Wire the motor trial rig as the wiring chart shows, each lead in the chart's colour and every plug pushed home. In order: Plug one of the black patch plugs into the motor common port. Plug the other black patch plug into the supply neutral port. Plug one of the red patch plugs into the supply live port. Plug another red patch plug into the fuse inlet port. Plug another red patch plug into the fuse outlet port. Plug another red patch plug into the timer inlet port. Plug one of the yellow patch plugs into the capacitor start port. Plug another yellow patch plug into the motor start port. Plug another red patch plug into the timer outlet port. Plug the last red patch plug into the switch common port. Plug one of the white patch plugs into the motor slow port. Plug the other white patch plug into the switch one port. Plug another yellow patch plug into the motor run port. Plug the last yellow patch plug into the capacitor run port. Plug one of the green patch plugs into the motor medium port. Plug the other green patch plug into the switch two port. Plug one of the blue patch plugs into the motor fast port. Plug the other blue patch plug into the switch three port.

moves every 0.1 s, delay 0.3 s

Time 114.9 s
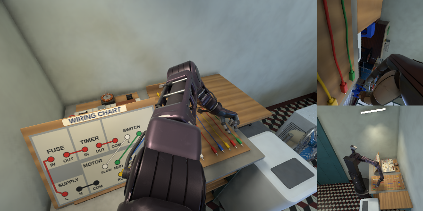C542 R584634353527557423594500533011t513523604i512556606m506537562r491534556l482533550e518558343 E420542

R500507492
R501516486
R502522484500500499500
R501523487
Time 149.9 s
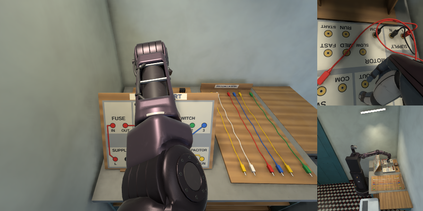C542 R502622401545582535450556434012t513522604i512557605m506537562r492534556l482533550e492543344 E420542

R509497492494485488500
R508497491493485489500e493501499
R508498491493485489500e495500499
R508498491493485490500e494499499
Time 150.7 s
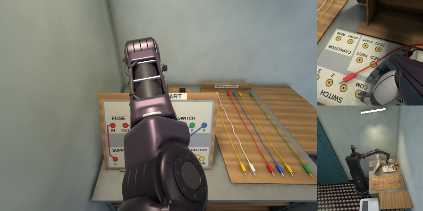C542 R509620396552573544502550414012t513522604i512557605m506537562r492534556l482533550e486541343 E420542

R506498491491484493500e499497500
R506499491491484493500
R505500491490484494500
R505500492489484494500
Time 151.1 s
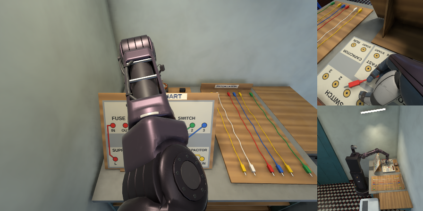C542 R512619393551573546528537411012t513522604i512557605m506537562r492534556l482533550e485539342 E420542

R504500493489484495500
R503500493490484496500
R503501493490483497500
R502502494489483498500
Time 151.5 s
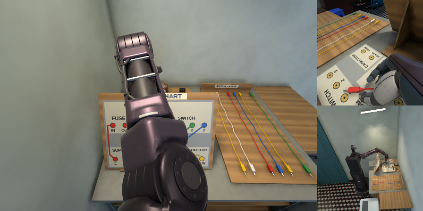C542 R514619390546575547550521416012t513522604i512557605m506537562r492534556l482533550e482537341 E420542

R502502495489483499500
R502503495489484500500
R501503496490485500500
R500502497494491500500
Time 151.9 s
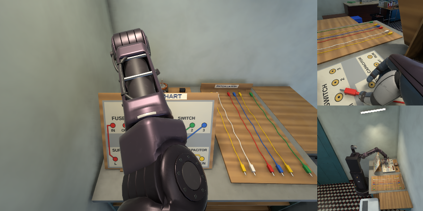C542 R515621388538581545569507428012t513522604i512557605m506537562r492534556l482533550e481535340 E420542

hold
hold
R500499499500500500500
hold
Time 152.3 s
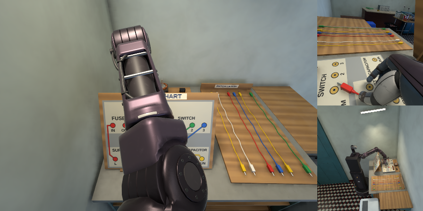C542 R515622387531586541580500441012t513522604i512557605m506537562r492534556l482533550e482534340 E420542

R504502504500501500500
R510508513500503500500
R513514517500505500500e523528511
R512517516500506501500e528531511
R510515511500505500500e523529508
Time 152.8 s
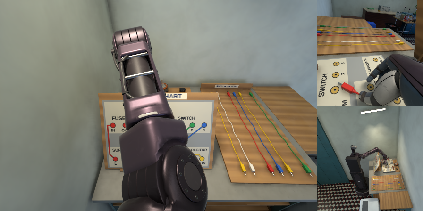C542 R517623390531586541579500439012t513522604i512557605m506537562r492534556l482533550e484537342 E420542

R506511505e516520504
R502507501e510511501
R500504499
hold
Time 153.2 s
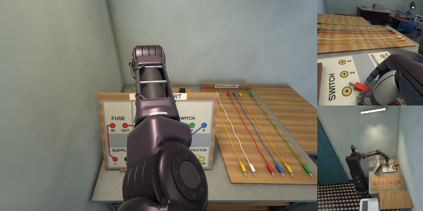C542 R521630394534586538575499434012t513522604i512557605m506537562r492534556l482533550e493547345 E420542

hold
hold
Rt500504500i501494500
hold
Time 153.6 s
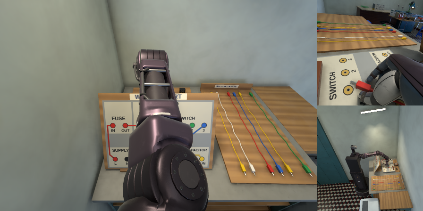C542 R521631395534586538575499434012t513522604i512557605m506537562r492534556l482533550e494549345 E420542

hold
Rt499503501i500494500
Rt499503500i500495500
Rt500504500i501494500
Rt500502499i500497499
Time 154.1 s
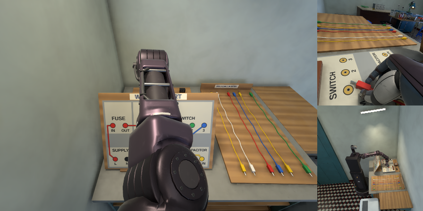C542 R521631395534586538575499434005t513526604i513551606m506537562r492534556l482533550e494549345 E420542

Rt501507498i502492497m500500499r500500499
Rt501513496i502486494m500500497r500500497l501500498
Rt502516495i503484494
Ri502486494m500500497
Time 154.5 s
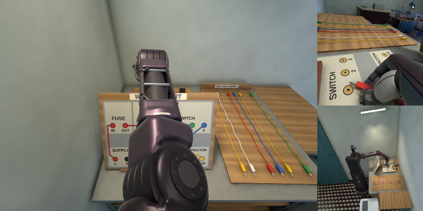C542 R521631395534586538575500434003t512527605i513548606m506537562r492534555l482533550e494549345 E420542

Ri503486494m500500497r500500498l500500498
Ri502485494r500500498
Rm500500497r500500498l500500498
Rt502516494r500500498l500500498
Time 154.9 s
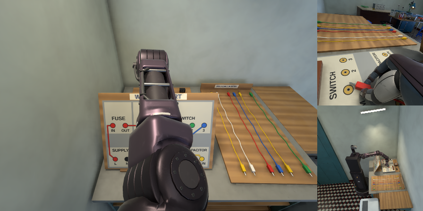C542 R521631395534586538575499434002t512528605i514547605m506537558r492534553l482533548e494549345 E420542

hold
Rm500500498r500500498l500501498
R500494499
R499487499500500501500
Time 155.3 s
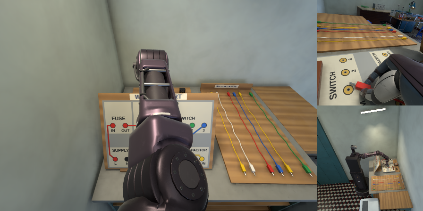C542 R521631395534586538575500434001t512528604i514547606m506537556r492534550l482533545e494549345 E420542

R495478499502502506500t503515495m500501498r499501499l500501499
R491473499505505512500
R485467499506507515500
R479464499506508516500
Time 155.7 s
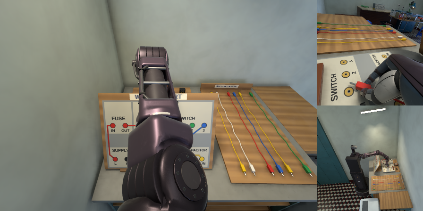C542 R520627395531587539575503434001t512528604i514548606m506537554r492534549l482534544e494544344 E420542

R473462498505508517500r500501499
R470463498505507517500
R468462497504506517500
R466463496504506517500
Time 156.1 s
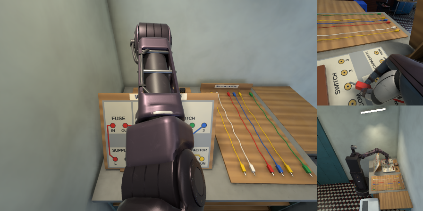C542 R511613395516589544565524428002t513528604i514547606m506538553r491535548l482535543e495528341 E420542

R465465495504506517500
R465467495503506517500
R465469494502505517500
R465471493502505518500
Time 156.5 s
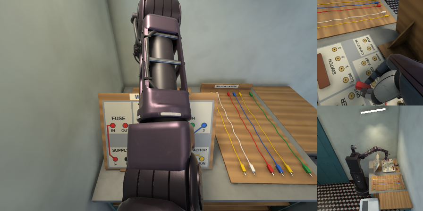C542 R497598394498587549550543425002t513528604i514547606m506538553r491535547l482535543e499516335 E420542

R465473491502505518500
R466476490502505518500
R467479490501505518500
R468483489500504518500
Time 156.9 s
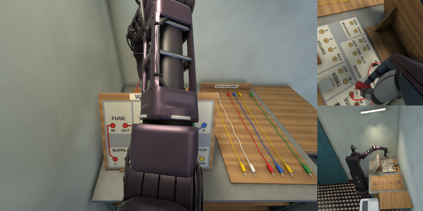C542 R482586392481583552532556423002t513528604i514547606m506538553r491535547l482535543e504509331 E420542

R469486489500504518500
R470489489499504518500
R474492489498503516500
R478495490498502514500
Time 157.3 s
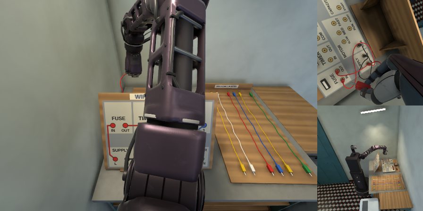C542 R469579388465576555512562422002t513528604i514547606m506538553r491535547l482535543e509506328 E420542

R487497494499501508500
R495499497
R499500498500500501500
hold
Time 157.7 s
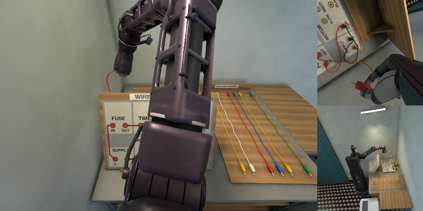C542 R460576385453569555498561421002t513528604i514547606m506538553r491535547l482535543e513507328 E420542

hold
hold
R499499499
hold
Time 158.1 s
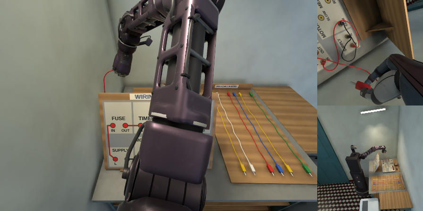C542 R459576385453569555497561421002t513528604i514547606m506538553r491535547l482535543e514507328 E420542

B499500499
B491498494
B477495486
B463492478
B455491473
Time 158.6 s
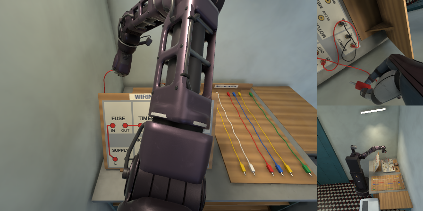C542 R460576385453569555497561421002t513528604i514547606m506538553r491535547l482535543e515507328 E420542

B455491472
B463493477
B478496486
B490498493
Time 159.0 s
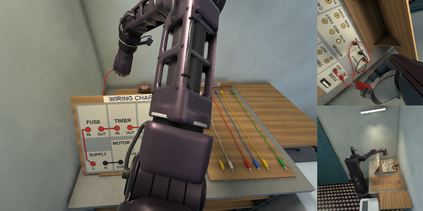C542 R459576385452569555497561421002t513528604i514547606m506538553r491535547l482535543e513507327 E420542

B487495491
R498501500 B474491483
B461487475
B456486471
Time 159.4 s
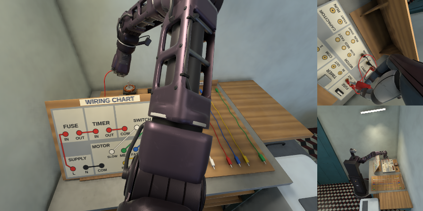C542 R459576385453569555497561421002t513528604i514547606m506538553r491535547l482535543e515507328 E420542

B458486472
B468490479
B483495489
hold
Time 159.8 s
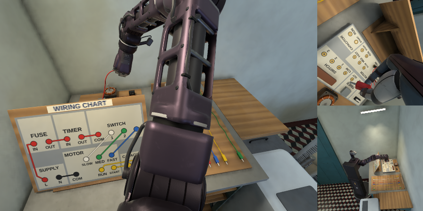C542 R459576385452569555497561421002t513528604i514547606m506538553r491535547l482535543e512507327 E420542

hold
hold
hold
hold
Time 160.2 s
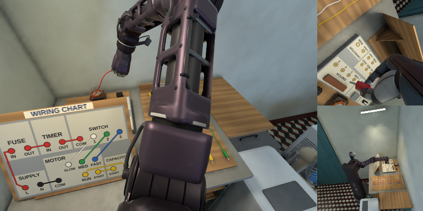C542 R459576385453569555497561421002t513528604i514547606m506538553r491535547l482535543e514507328 E420542

hold
hold
hold
R500503499
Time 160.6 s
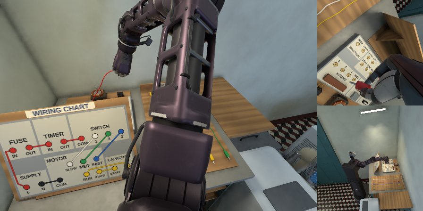C542 R459576385453569555497561421002t513528604i514547606m506538553r491535547l482535543e513507328 E420542

R500509499e500511501
R500517499e500520501
R499524499e500525501
R499527499e500525502
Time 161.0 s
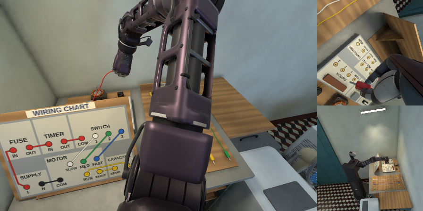C542 R460577385453569555497561421002t513528604i514547606m506538553r491535547l482535543e514507328 E420542

R499526498e500525502
R500523499e500524501
R500521499e500523501
R500520499e500522501
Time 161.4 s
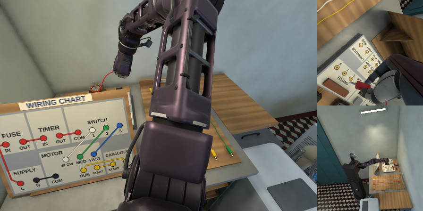C542 R459578385453569555497561421002t513528604i514547606m506538553r491535547l482535543e514508328 E420542

R499518499e500521500
R499512499e500519499
hold
hold
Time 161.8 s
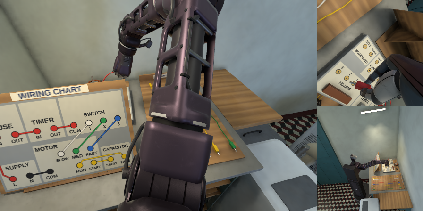C542 R460578385453569555497561421002t513528604i514547606m506538553r491535547l482535543e514508328 E420542

hold
R500501499
hold
hold
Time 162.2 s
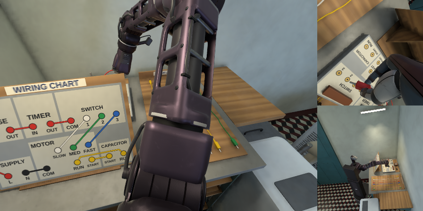C542 R459576385453569555497561421002t513528604i514547606m506538553r491535547l482535543e514507328 E420542

R500495498501501506500
R500489498502501513500
R499487498502501517500
R496488499502502519500
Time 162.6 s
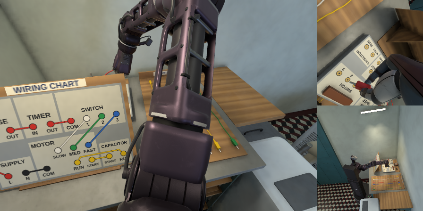C542 R460576385451567555495561421002t513528604i514547606m506538553r491535547l482535543e516507328 E420542

R491489500502502520500
R488488501501501520500
R484486502501501520500
R481485502500501520500
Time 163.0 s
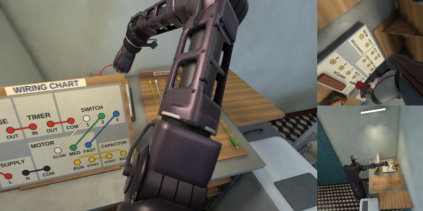C542 R457570385437551558477560423002t513528604i514547606m506538553r491535547l482535543e527512327 E420542

R476485502499500520500
R471485503499500520500
R465485505498500520500
R460486505496499520500
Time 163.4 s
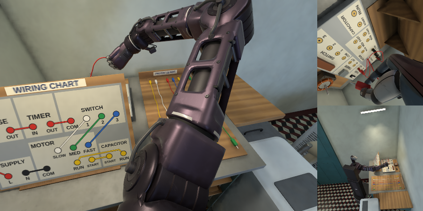C542 R450564386426532559461551423002t513528604i514547606m506538553r491535547l482535543e533521330 E420542

R453489505494499519500
R446493505492499518500
R443500504490499514500
R444508502488499510500
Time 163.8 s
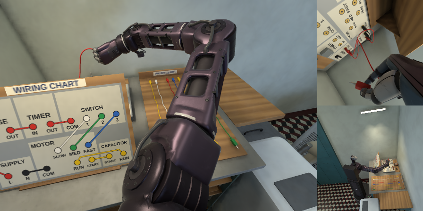C542 R433558389419513557450534420002t513528604i514547606m506538553r491535547l482535543e528534337 E420542

R448520499485501505500
R455532496482502500500
R465541493481502496500
R476546491482503493500
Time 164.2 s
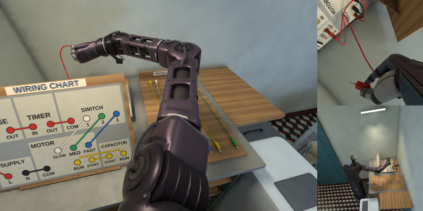C542 R411561390417511554447512416002t513528604i514547606m506538553r491535547l482535543e512549344 E420542

R487548489484504491500
R494548488485504489500
R499544489486504489500
R502539490488504490500
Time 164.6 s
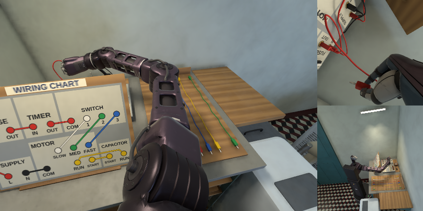C542 R401579387421531552444495418002t513528604i514547606m506538553r491535547l482535543e502562345 E420542

R504533492493503493500
R505526494
R503515496
hold
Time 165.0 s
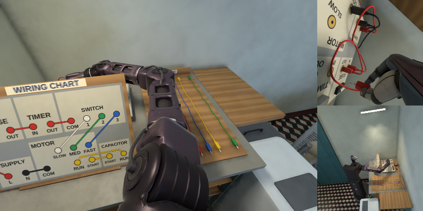C542 R401596383429550550438490422002t513528604i514547606m506538553r491535547l482535543e500565345 E420542

hold
hold
hold
hold
